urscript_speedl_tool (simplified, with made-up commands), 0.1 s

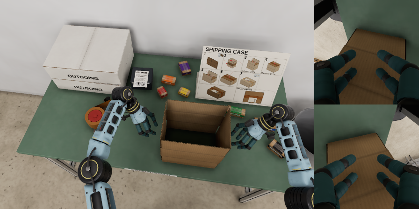R 324 903 343, -57 80 -18, -14 -31 -94, 35, tips 19 -26 131, 19 25 131, -19 27 132, -19 -25 131. L -49 902 400, 49 81 -33, 14 30 94, 35, tips 19 25 131, 19 -25 131, -19 -26 132, -19 25 131. Base. Camera 1062, -2 86 51, 100 2 0

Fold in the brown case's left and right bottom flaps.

right: speedl(in_tool([0.001, 0.009, -0.023, 0.00, 0.00, 0.00]), a=5)
right: rq_move(176)
right: set_thumb([0.000, 0.000, 0.000])
right: set_index([0.000, 0.000, 0.000])
right: set_middle([0.000, 0.000, 0.000])
right: set_ring([0.000, 0.000, 0.000])
left: speedl(in_tool([-0.004, -0.011, -0.025, 0.00, 0.00, 0.00]), a=5)
left: rq_move(177)
left: set_thumb([0.000, 0.000, 0.000])
left: set_index([0.000, 0.000, 0.000])
left: set_middle([0.000, 0.000, 0.000])
left: set_ring([0.000, 0.000, 0.000])
set_base([0.000, 0.000, 0.00])
